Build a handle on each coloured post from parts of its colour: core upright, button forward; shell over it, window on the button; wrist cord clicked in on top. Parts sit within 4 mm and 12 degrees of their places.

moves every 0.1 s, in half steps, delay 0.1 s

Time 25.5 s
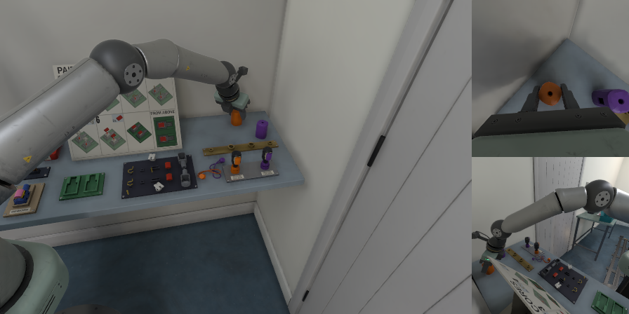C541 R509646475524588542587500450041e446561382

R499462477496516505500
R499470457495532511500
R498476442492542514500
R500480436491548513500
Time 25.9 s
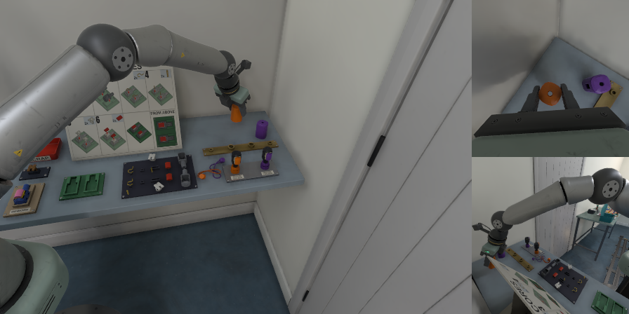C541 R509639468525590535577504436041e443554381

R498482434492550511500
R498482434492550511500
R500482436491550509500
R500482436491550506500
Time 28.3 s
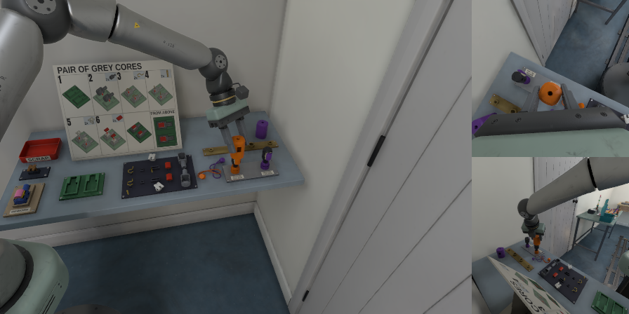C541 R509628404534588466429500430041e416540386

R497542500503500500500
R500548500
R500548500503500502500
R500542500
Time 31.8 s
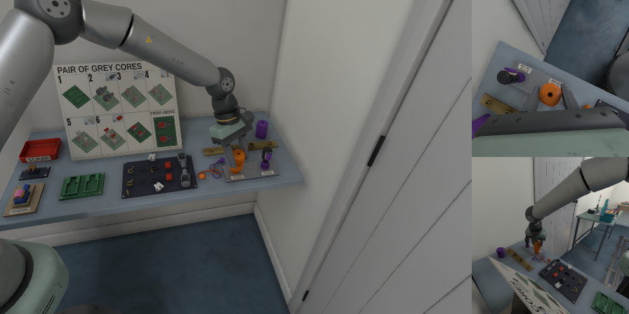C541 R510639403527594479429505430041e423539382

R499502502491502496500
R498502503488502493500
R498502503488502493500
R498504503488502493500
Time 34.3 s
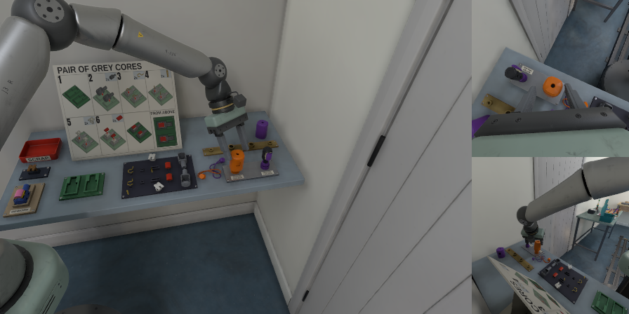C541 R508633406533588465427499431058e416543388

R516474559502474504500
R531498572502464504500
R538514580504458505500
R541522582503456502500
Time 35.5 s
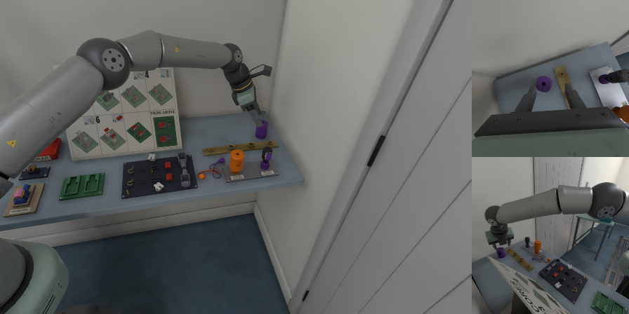C541 R527635452547588500500500400058e438564389

hold
hold
hold
R504512501500498500500
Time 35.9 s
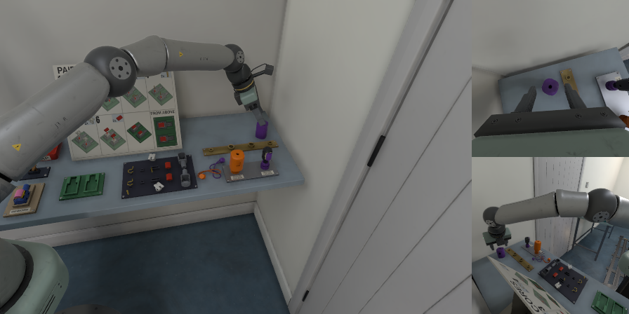C541 R529635454548588502505500400058e439567388

R507526500
R512538501
R512542501
R512540501
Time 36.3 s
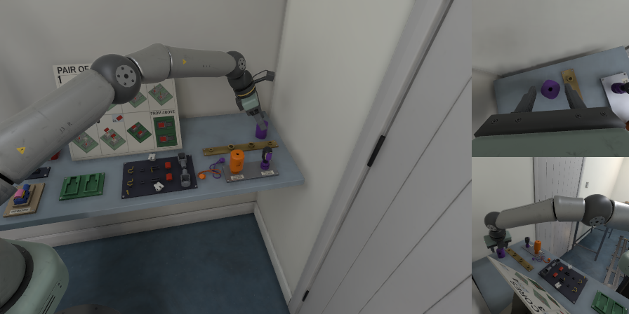C541 R530640454548588503506500400058e441571388

R509528501
R504516501
hold
hold
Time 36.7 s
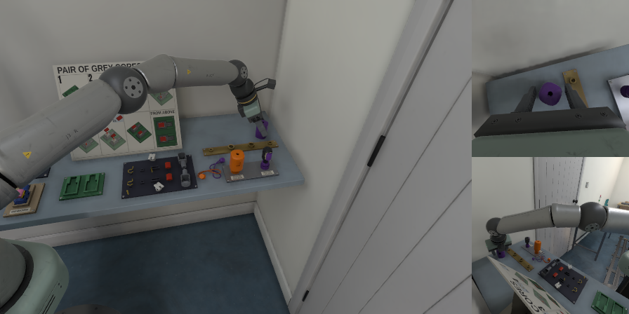C541 R532647455548588503506500400058e443577388

R500500500500500500460
R500500500500500500460
R501500498500500500460
R500500500500500500490
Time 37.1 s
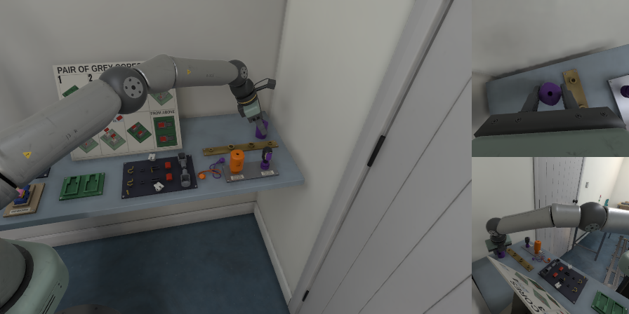C541 R532647455548588503506500400041e444577388

R500500500500500500490
R500500500500500500490
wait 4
R500484500
R500466497499496502500
R498460489494482505500
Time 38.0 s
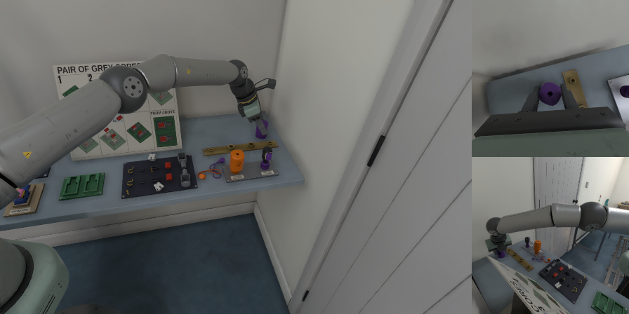C541 R532646455548588503506500400041e443576388

R498466479489468512500
R497472473487458515500
R498478472488452516500
R497480473489452515500
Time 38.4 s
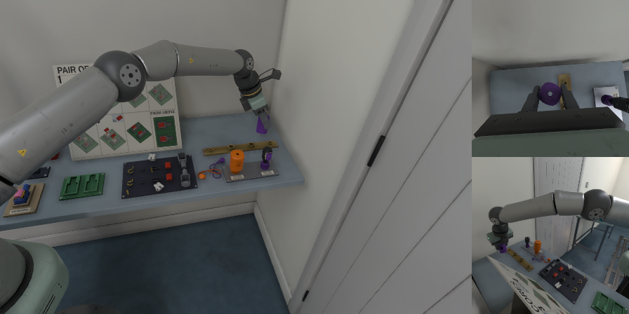C541 R532639451542591505523495403041e445566384

R497480470491452513500
R497482470493450512500
R498482469495450514500
R497482470496450512500
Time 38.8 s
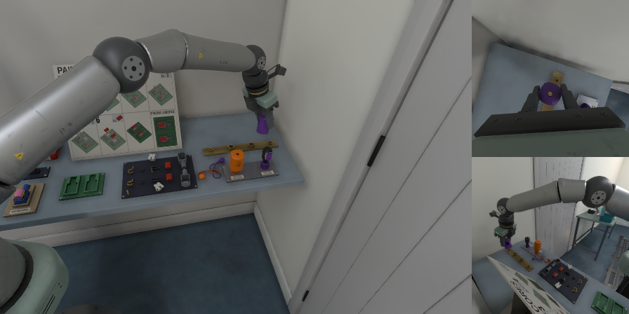C541 R531634444527596512562493422041e450558377

R497482470497448510500
R496484468499448512500
R496486468500450510500
R498484469504450508500
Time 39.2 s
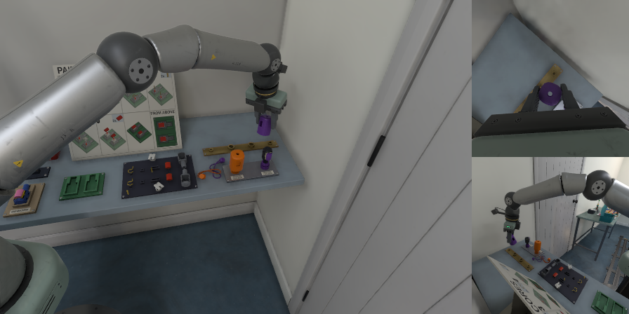C541 R530630437512598518588498452041e457553368

R498484469504448508500
R498486466507448508500
R496488468510450507500
R498488466511450505500
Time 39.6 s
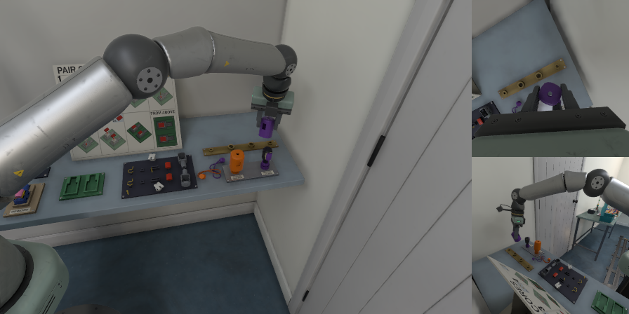C541 R530627430498597524599505490041e463551360

R496492468512450504500
R498492466514450505500
R498496466516450505500
R498498466518450503500
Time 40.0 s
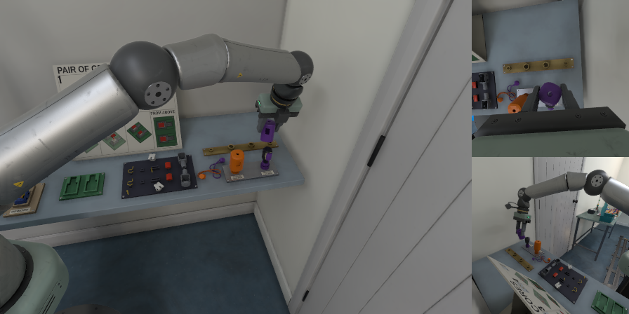C541 R529624423484594529595507529041e468551352

R498500466519452501500
R500502470519460501500
R499502474516468502500
R498500486509482501500
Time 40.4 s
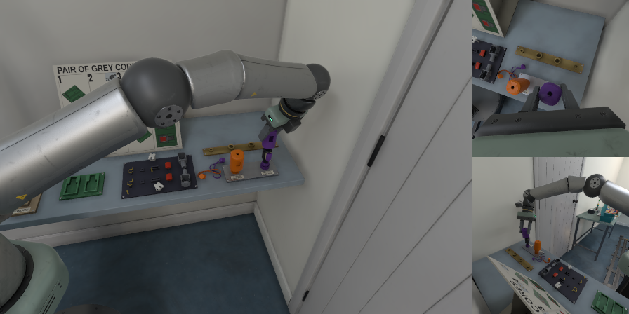C541 R529624415471589534579502562041e473554344

R498500496502494501500
R500500500
hold
R500502500
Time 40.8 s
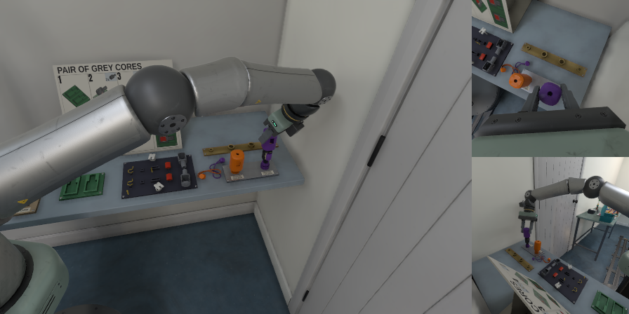C541 R528624413467588535573500568041e475555343

R500510500
R500518500
R501522498
R502526497
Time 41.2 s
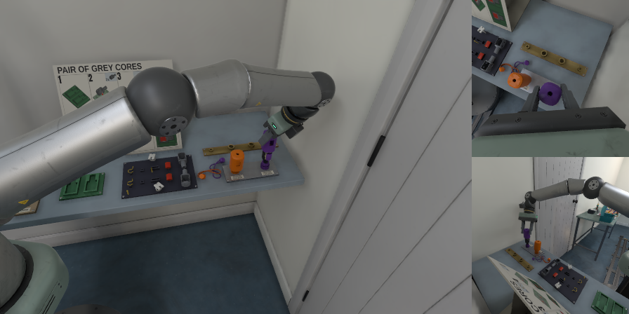C541 R528626413467588535573500568041e475556343

R501532498503500500500
R500540500
R500550500
R499552502500500500500
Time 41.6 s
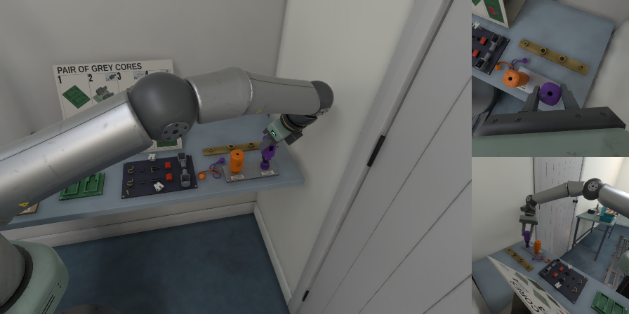C541 R529630413467587536573499568041e476558342

R499544502
R499538502500500500500
R499530502
hold
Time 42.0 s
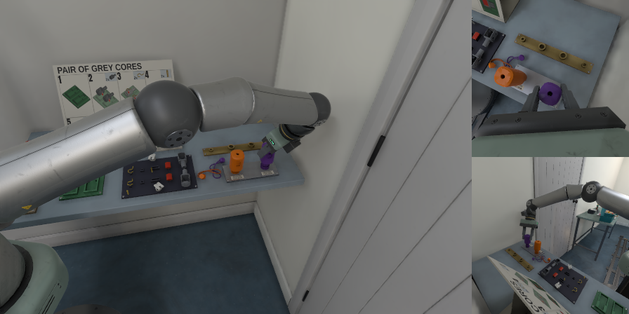C541 R529637413467587537573499568041e477561342

hold
R497508500
R498500499
R498498499497500500500
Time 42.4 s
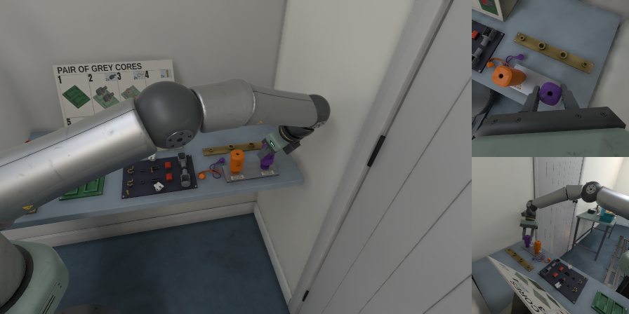C541 R529638413467587537573499568041e477561342

R500500500
R500502497
R500506497
R501510498
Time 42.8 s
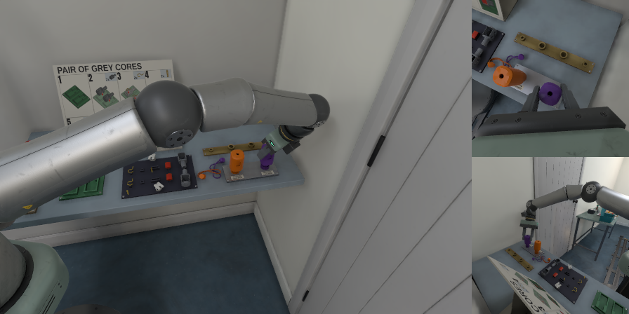C541 R529638413467587537573499568041e477560342

R500512500
R500514500
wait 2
R500516500
R499520502
R498524503496500499500
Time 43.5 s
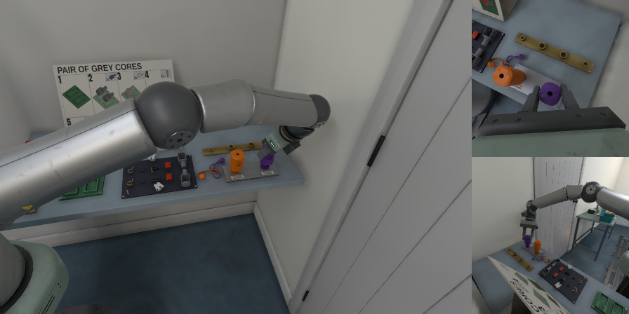C541 R529638413467587537573499568041e477561342

R498524503
R498520503
hold
hold
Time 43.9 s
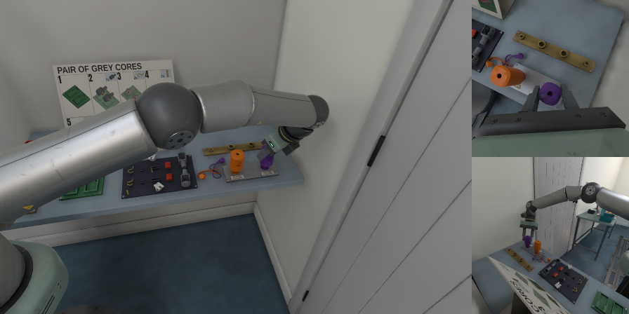C541 R529639413467588536573500568041e477562343

R499510502
R500504500500500500510
R500502500500500500503
R500500500500500500512
R500498500
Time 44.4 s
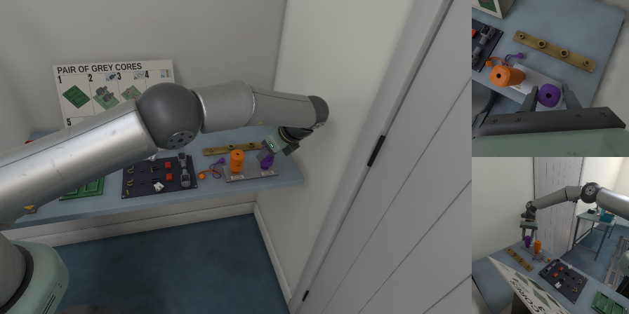C541 R529640413467588535573500568047e477562343

hold
hold
hold
hold
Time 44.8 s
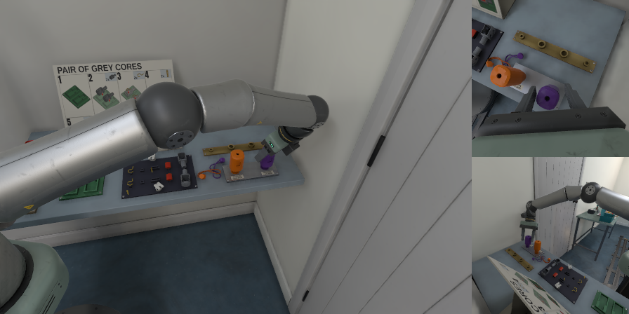C541 R529640413467588535573500568057e477561343

R501500498507498500500
R501498496514496501500
R500498493517496500500
R499498494517496500500
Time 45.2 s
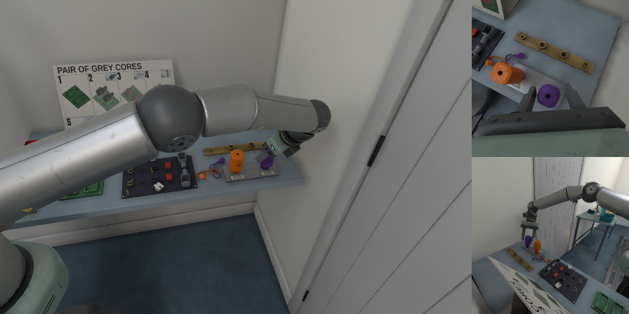C541 R529639412466585541572495569057e478561340

R501500498512498501500
hold
hold
R500498500500500500460
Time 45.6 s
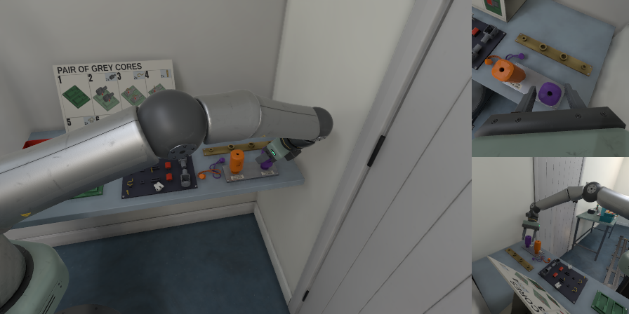C541 R529639412466582546571491570057e479561336

R500500500500500500460
R500500500500500500460
R500500500500500500490
R500500500500500500490
R500500500500500500490
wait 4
R499502502493500500500
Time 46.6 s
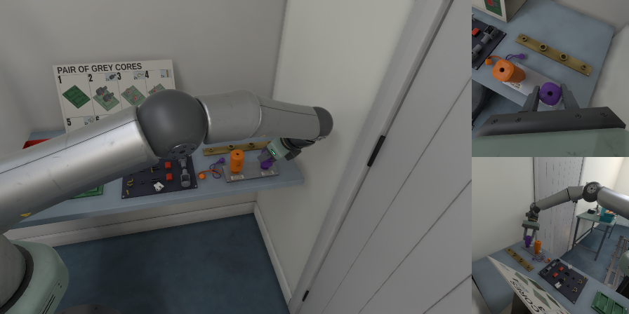C541 R529639412465582546571490570041e479561336

R499500504486500499500
R499500504482500497500
R499500504482500497500
R498500506480500497500
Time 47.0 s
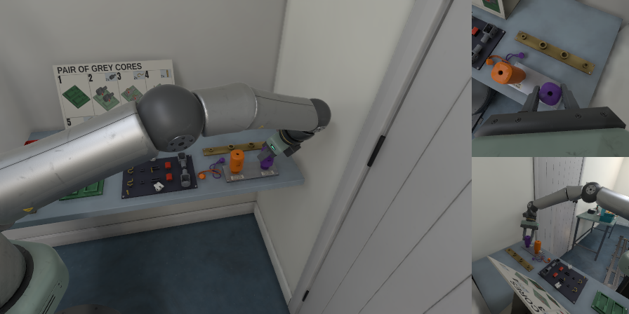C541 R529639413467586537571497570041e478561340

R498500506481500496500
R499500504484500495500
R499500504485500497500
hold
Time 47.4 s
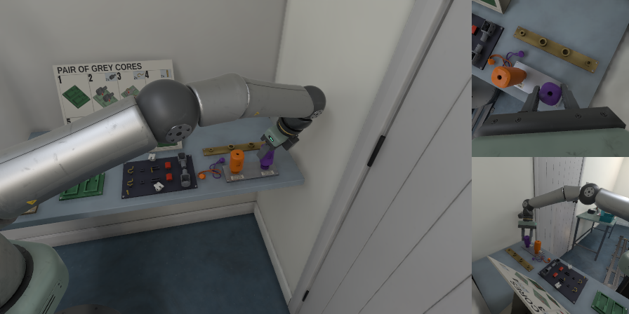C541 R528639414469591526571504570041e475563347

hold
hold
R501500498504500501500
R501500498508500503500
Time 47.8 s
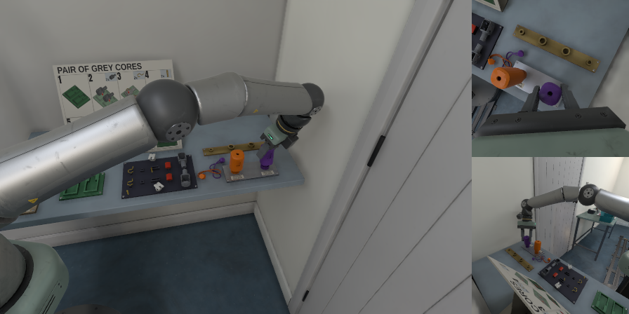C541 R528639414470592523571506570041e475564349

R501498496510500503500
R501500496510500503500
R501500496510500503500
R501500496509500501500
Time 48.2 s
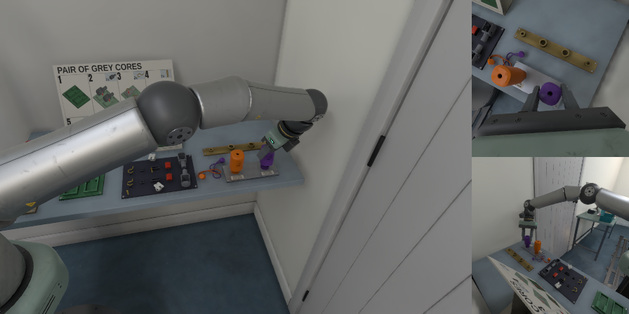C541 R529639413468590530571502570041e476562346

R501500496506500502500
hold
R501502498500500500500
hold
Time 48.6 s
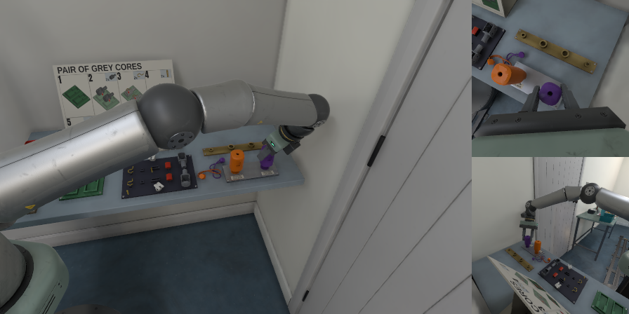C541 R529639413467588534571500570041e477562343

hold
hold
R500500500500500500510
R500500500500500500503
R500500500500500500506
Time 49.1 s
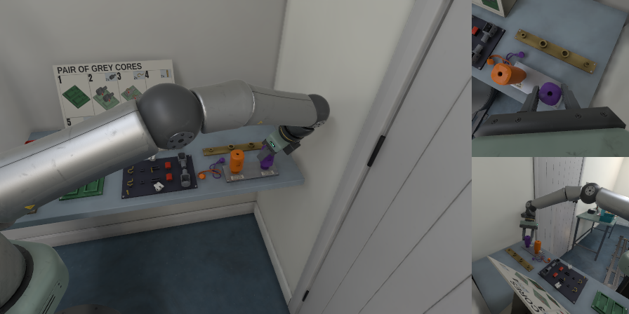C541 R529639413467588534571499570051e477562343

hold
hold
hold
hold
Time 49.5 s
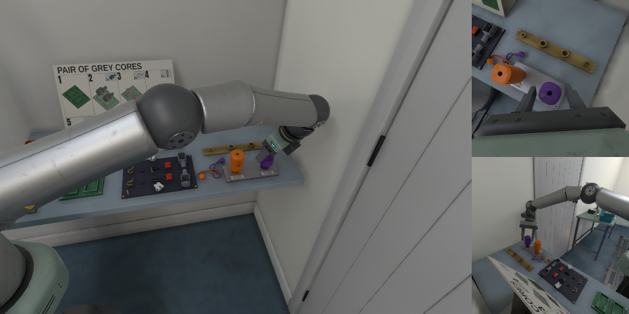C541 R529639413467588534571499570057e477562343

hold
hold
R502484497
R506466492
R509448487
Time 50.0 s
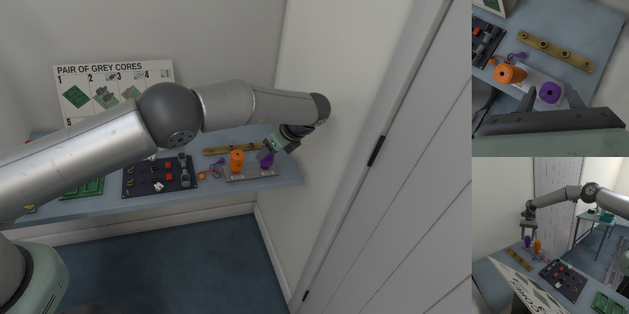C541 R529637412467588534571499570057e477561343

R503442485
R473448480508502503500
R438464472514504505500
R420484467516506505500
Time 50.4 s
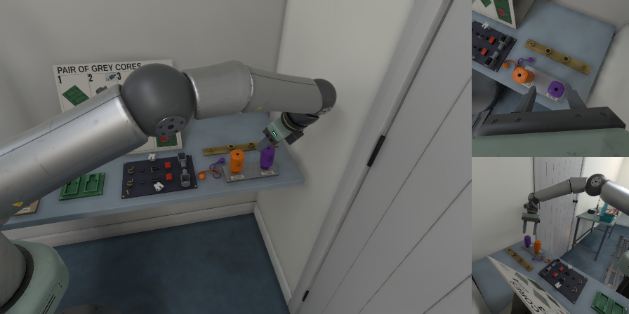C541 R526626408466586538572497569057e475552338

R417502471515504506500
R437510478512502507500
R461512486509502504500
R480508493
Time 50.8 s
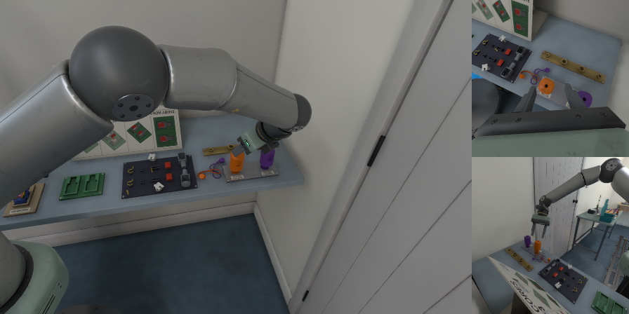C541 R510626403464580548574493567057e470537324

hold
R500502500
hold
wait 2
R496512505
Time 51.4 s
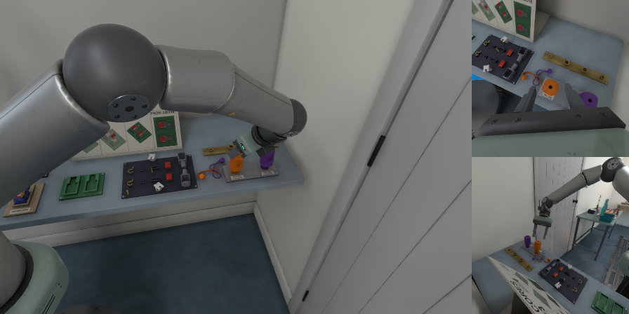C541 R509627402464579549574492566057e469535322

R495528511
R492540514e508516516
R492542514
R491538513
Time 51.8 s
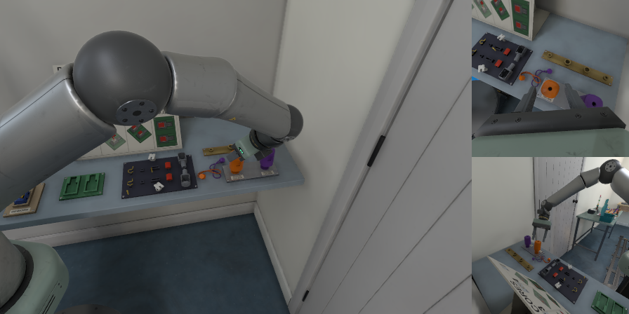C541 R508632404464579549575493566057e471538324

R493532510
R495516506
R499506502
R500500500
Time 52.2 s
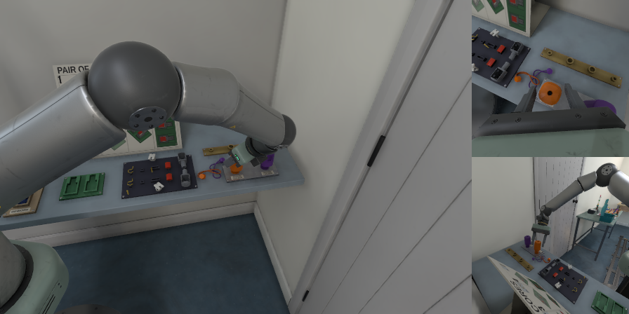C541 R506639406464579549574493566057e472541326

R500500500500500500460
R500500500500500500460
R500500500500500500460
hold
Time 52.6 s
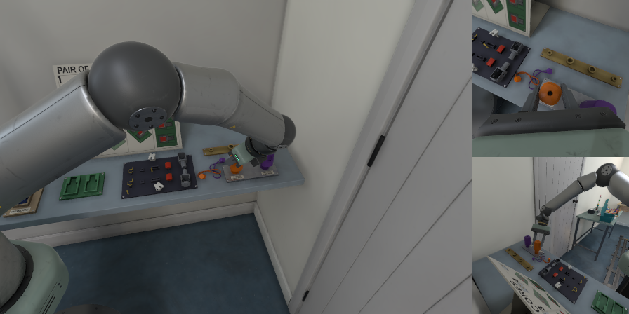C541 R506639406464579549574493566041e472541326

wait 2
R500500503492498497500
R499500504484498495500
R498500506479498495500
R498502506482498494500
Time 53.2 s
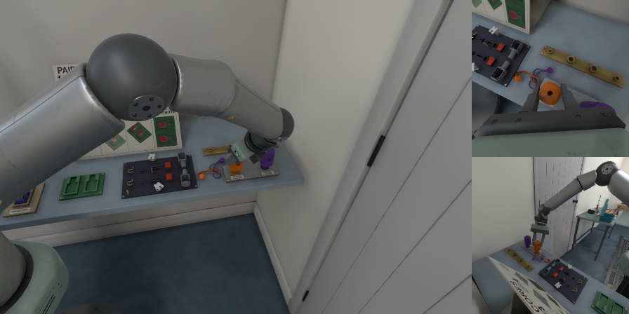C541 R506639407465584542574496568041e471540330

R498506506488498496500
R499512502
R499518502
R499524502
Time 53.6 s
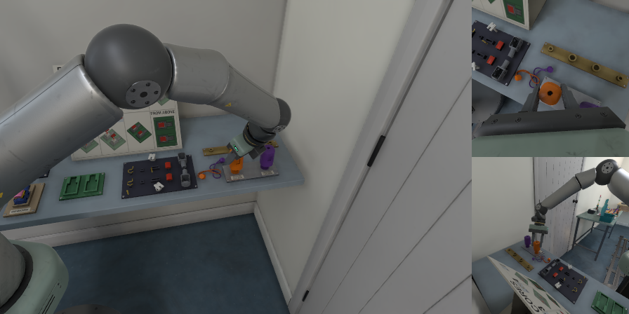C541 R506639407467587536573500569041e469539335

hold
hold
R499512502
R499504502
R499500502497498498500
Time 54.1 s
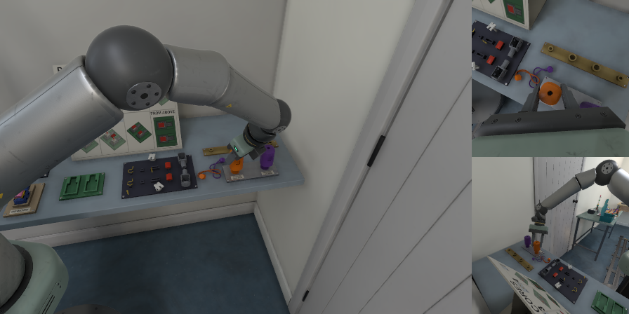C541 R506639407467587536573500569041e469540335

R499498504491498496500
R499498504488500496500
R499500504487500498500
R499500504491500499500
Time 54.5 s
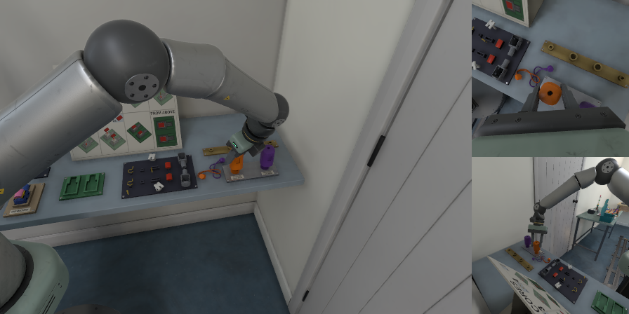C541 R506639408469590529572503569041e467539339

R499500504494500498500
R499500502500500500500
R501500498506500502500
R502500497512500504500
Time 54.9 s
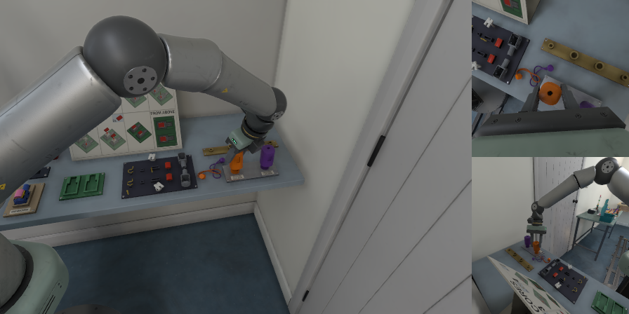C541 R505639408469592525572506569041e466539341

R501500496513500502500
R501500496513500502500
R501500496510500503500
R502502497506500502500
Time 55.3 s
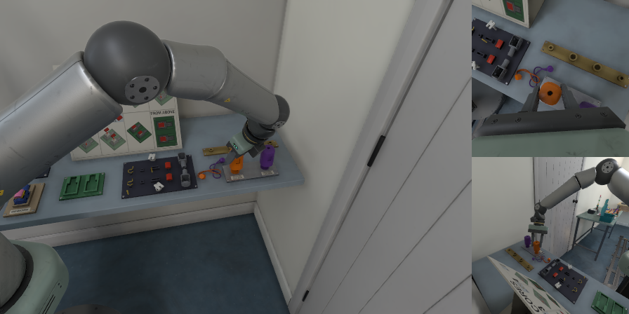C541 R506639408468589533572500569041e468539336

R500500500
R500500500
hold
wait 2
R500500500500500500510
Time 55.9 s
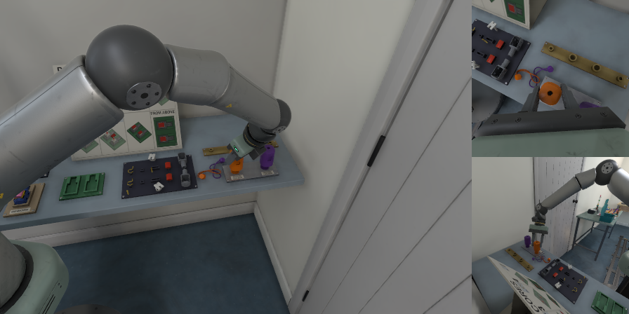C541 R506639407467587536572499569041e469539335

R500500500500500500503
R500502500500500500508
hold
R500500500
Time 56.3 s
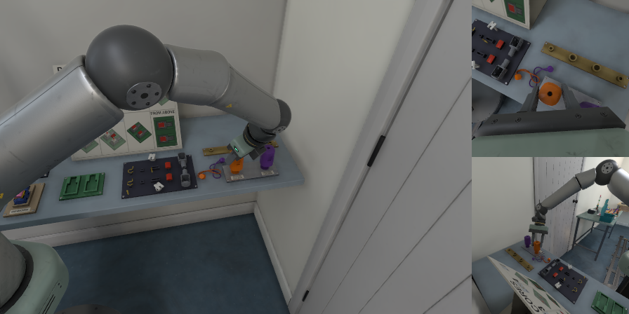C541 R506639407467587536572499569052e469540335

hold
hold
hold
hold
R504484495
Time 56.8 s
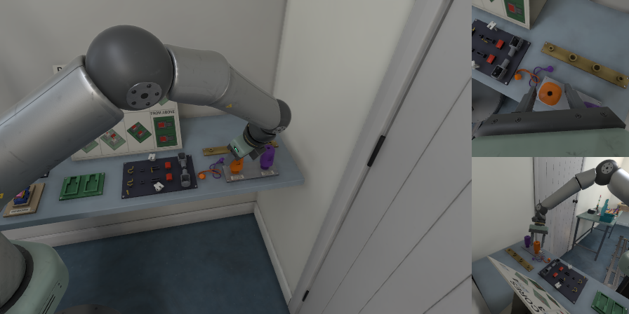C541 R506639407467587536572499569057e469540335

R507466490
R508448489501498498500
R505442486504492495495
R489448485508476486500
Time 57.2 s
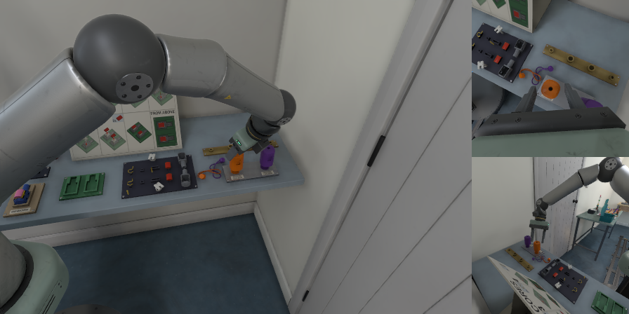C541 R507631405467587536571498570056e467536333

R473464486513462475496
R465482487515454469500
R464500488515450469495
R467520491512448469500
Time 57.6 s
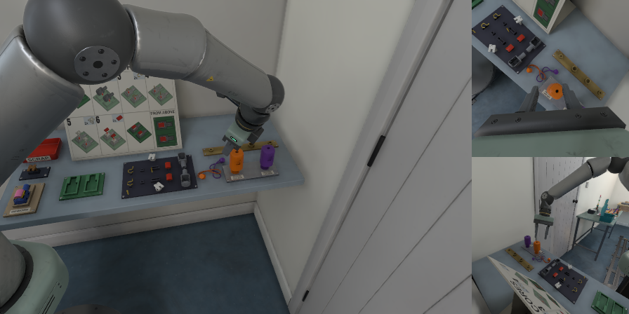C541 R502624402473589536550481585047e461527327

R471534492511448468495
R473538493511448468500
R473540490511448468496
R471540492511448468500
